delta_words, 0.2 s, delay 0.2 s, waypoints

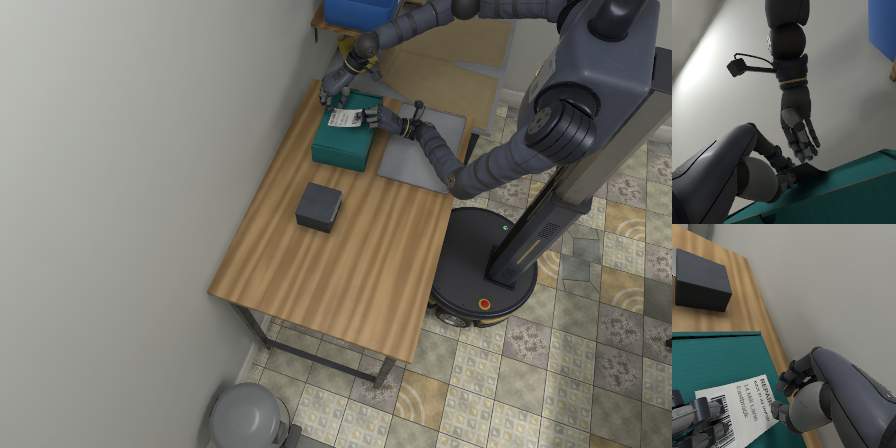R -16 1087 997, -4 100 -2, -90 -5 -44, 13, tips 15 33 124, 21 60 125, 4 61 125, -12 61 122, -27 63 109. L 65 1105 970, -92 35 20, 37 93 9, 0, tips 15 -40 124, 23 -49 125, 6 -53 125, -10 -43 56, -22 -42 51. Base. Camera 1217, -1 89 46, 100 1 0

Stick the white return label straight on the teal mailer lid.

R right 1 down 13 near 7 tipaway 0 open 1t500500500i500500500m500500500r500500500l500501500 L right 0t504492498i499502499m499504498r500500500l501501501 B500500499
